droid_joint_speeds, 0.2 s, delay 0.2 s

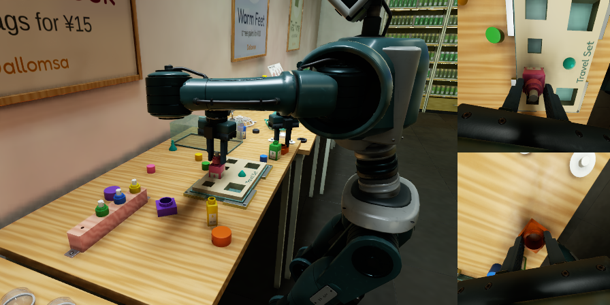R joints 82 75 -103 133 -106 76 -73, 308 -277 885, 0 1 -100, -72 -70 -1, 35. L joints 89 30 -98 110 -94 82 166, 398 79 933, 0 0 -100, -100 8 0, 35. Torso joints 414. Base. Camera -37 808 1283, 44 -82 -36, -88 -48 1

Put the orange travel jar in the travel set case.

[0.00, 0.00, 0.00, 0.00, 0.00, 0.00, 0.00, 0.72, 0.00, 0.00, 0.00, 0.00, 0.00, 0.00, 0.01, 0.80, 0.000, 0.000, 0.000, 0.00]
